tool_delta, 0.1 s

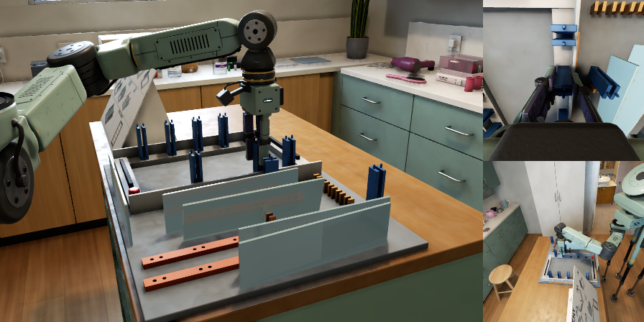R 30 321 846, 1 100 0, 37 0 -93, 25. Base. Camera 405, -1 37 93, 100 3 0

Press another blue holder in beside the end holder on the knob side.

R500500501500499500475 B500500500
